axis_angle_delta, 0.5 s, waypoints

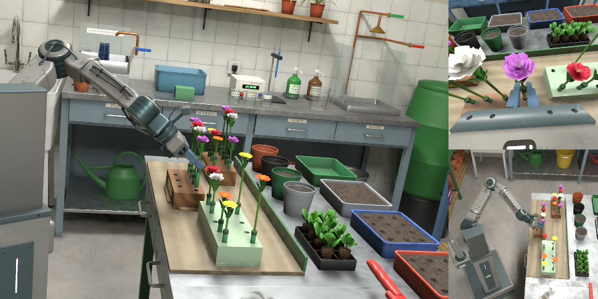R -181 -538 146, -38 -67 -64, -87 50 0, 13. Base. Camera -1358 470 637, 70 -66 -27, -65 -75 13

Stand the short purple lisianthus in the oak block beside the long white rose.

position: 0.0 0.0 -1.3; rotation: 0.49 0.80 0.35 0.5; gripper: 1.2
base: 0.0 0.0 0.0
